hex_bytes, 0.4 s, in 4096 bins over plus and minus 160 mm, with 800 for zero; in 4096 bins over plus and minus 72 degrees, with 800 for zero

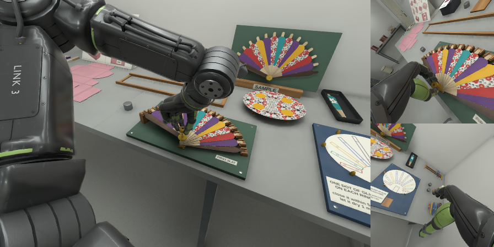R 557 89 34, 0 100 0, 58 0 82, 96, tips 15 -12 123, 21 106 124, 4 106 125, -13 107 122, -28 104 102. L -7 305 349, 0 100 0, 66 0 -75, 12, tips 15 -33 124, 25 -61 126, 7 -60 125, -10 -42 56, -22 -42 51. Base. Head 35 40. Camera 1251, 0 64 77, 100 0 0

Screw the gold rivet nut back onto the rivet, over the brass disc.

7FC8048038008008000008008008008008008008008008008008008008008008007EC7F47FB800800800FFF80D7FF7F5800800800800800800800800800800800800800800800800800
